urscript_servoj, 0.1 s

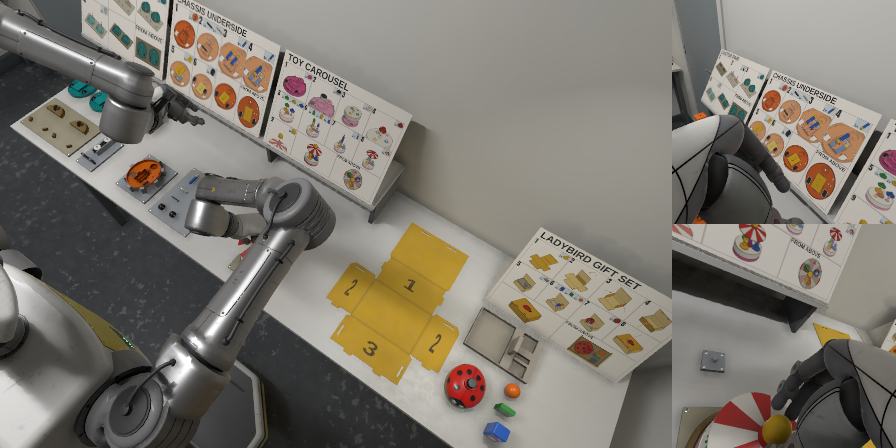R joints 99 21 -107 101 -114 80 -41, 524 0 962, -2 2 -100, 84 -54 -3, 31, tips 15 27 134, 26 74 135, 7 74 135, -11 43 71. L joints 130 64 -116 121 -111 75 -18, 602 202 1263, 55 -27 -79, -44 -90 0, 15, tips 15 -29 134, 16 -73 135, 7 -47 80, -11 -43 71. Torso joints 823. Base. Camera 201 -449 2015, 41 24 -88, 57 -82 4
servoj([1.7238, 0.3690, -1.8646, 1.7562, -1.9876, 1.3959, -0.7128]) # right
rq_move(178) # right
set_thumb([0.015, 0.027, 0.134]) # right
set_index([0.026, 0.074, 0.135]) # right
set_middle([0.007, 0.074, 0.135]) # right
set_ring([-0.011, 0.043, 0.071]) # right
servoj([2.2664, 1.1160, -2.0163, 2.1204, -1.9428, 1.3020, -0.3226]) # left
rq_move(218) # left
set_thumb([0.015, -0.029, 0.134]) # left
set_index([0.016, -0.073, 0.135]) # left
set_middle([0.007, -0.047, 0.080]) # left
set_ring([-0.011, -0.043, 0.071]) # left
set_torso([0.823])
set_base([0.000, 0.000, 0.0000])

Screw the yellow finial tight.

servoj([1.7617, 0.4576, -1.9257, 1.9062, -2.2266, 1.1597, -0.9646]) # right
rq_move(177) # right
set_thumb([0.014, 0.027, 0.134]) # right
set_ring([-0.011, 0.044, 0.071]) # right
servoj([2.2651, 1.1162, -2.0169, 2.1206, -1.9439, 1.3015, -0.3215]) # left
rq_move(219) # left
set_base([0.000, 0.000, -0.0003])
